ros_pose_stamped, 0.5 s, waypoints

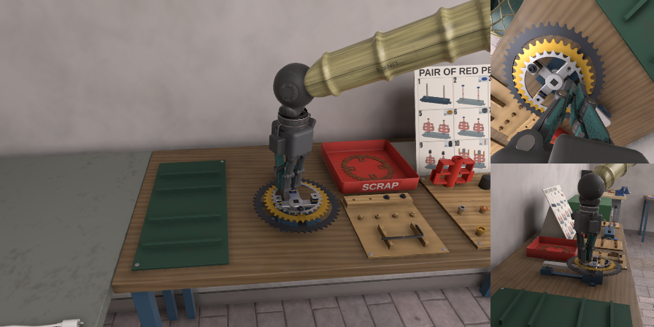R 714 -21 92, 0 1 -100, 95 30 0, 8. Camera 119 229 558, 81 -20 -55, -25 -97 -2
pose: {position: {x: 0.7137, y: -0.0213, z: 0.0921}, orientation: {x: -0.592, y: -0.806, z: -0.004, w: 0.003}}
gripper: {position: 0.0083}

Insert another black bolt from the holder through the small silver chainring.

pose: {position: {x: 0.7129, y: -0.0238, z: 0.1081}, orientation: {x: -0.578, y: -0.816, z: -0.004, w: 0.003}}
gripper: {position: 0.0233}
